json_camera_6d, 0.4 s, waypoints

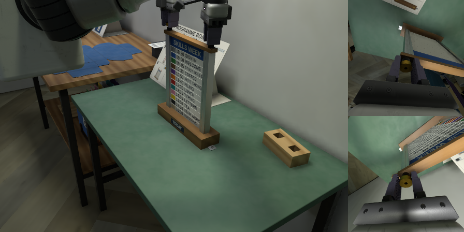R 111 -227 899, -1 87 50, -16 -50 85, 27. L -14 -328 1072, -1 87 50, 63 39 -67, 27. Camera 1337, 1 -87 -50
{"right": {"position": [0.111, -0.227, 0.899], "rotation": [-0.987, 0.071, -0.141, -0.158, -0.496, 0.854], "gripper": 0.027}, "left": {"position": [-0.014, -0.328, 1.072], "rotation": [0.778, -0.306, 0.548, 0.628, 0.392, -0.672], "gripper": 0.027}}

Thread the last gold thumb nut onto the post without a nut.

{"right": {"position": [0.111, -0.226, 0.897], "rotation": [-0.695, -0.363, 0.620, 0.719, -0.346, 0.603], "gripper": 0.000}, "left": {"position": [-0.014, -0.325, 1.072], "rotation": [0.961, 0.145, -0.237, -0.278, 0.478, -0.833], "gripper": 0.000}}
